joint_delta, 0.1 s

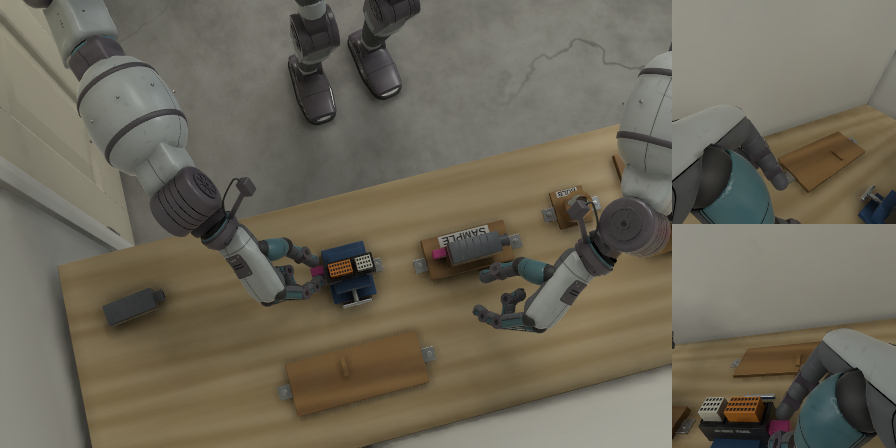R joints 6 40 -3 104 63 -44 31, 615 -319 60, 15 69 -71, 97 -23 -1, 3, tips 21 42 153, 24 75 154, 9 56 78. L joints 75 26 -86 66 126 -36 -10, 762 -74 102, -39 -60 -70, -84 55 0, 19, tips 21 -30 153, 23 -86 155, 9 -54 93. Torso joints 554. Base. Camera 794 -353 1368, -18 8 -98, 38 93 0

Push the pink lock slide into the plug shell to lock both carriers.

R500500500500500500500503t501498500i500502500m500500501 L500500500500500500500501t500500500i499501500m500500500 B500500500
